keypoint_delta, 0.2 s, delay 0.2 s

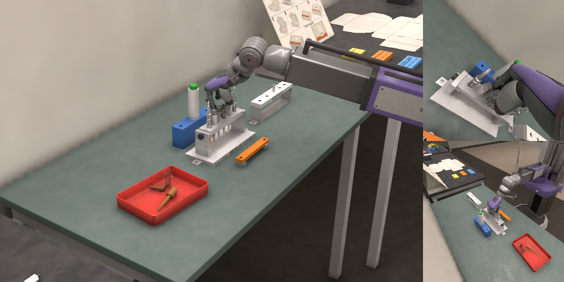R 18 708 1523, 4 100 5, -82 0 57, 10, tips 14 34 122, 23 58 122, 6 60 122, -8 29 64, -17 31 56. Base. Camera 824, 0 47 89, 100 0 0

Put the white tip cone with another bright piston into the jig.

R500500500504500497496501503t500496500i500503501m500503500r501500500l500500500 B500500500
